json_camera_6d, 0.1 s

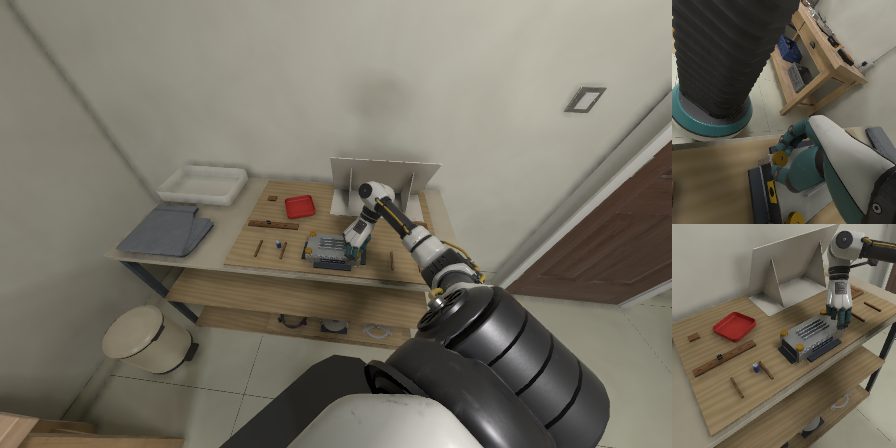R 76 106 790, 0 69 72, -72 50 -48, 20, tips 15 29 124, 24 64 125, 7 65 125, -10 43 56, -22 42 51. Base. Head -39 45. Camera 719, 0 -70 -72
{"arm": {"position": [0.076, 0.106, 0.790], "rotation": [0.693, 0.518, -0.501, -0.720, 0.499, -0.481], "gripper": 0.020, "thumb": [0.015, 0.029, 0.124], "index": [0.024, 0.064, 0.125], "middle": [0.007, 0.065, 0.125], "ring": [-0.010, 0.043, 0.056], "little": [-0.022, 0.042, 0.051]}, "base": [0.000, 0.000, 0.000], "head": [-0.681, 0.792]}

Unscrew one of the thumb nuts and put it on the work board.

{"arm": {"position": [0.077, 0.107, 0.790], "rotation": [0.307, 0.683, -0.663, -0.952, 0.222, -0.213], "gripper": 0.031, "thumb": [0.015, 0.024, 0.124], "index": [0.024, 0.071, 0.125], "middle": [0.007, 0.070, 0.125], "ring": [-0.010, 0.041, 0.059], "little": [-0.021, 0.040, 0.053]}, "base": [0.000, 0.000, -0.001], "head": [-0.680, 0.792]}
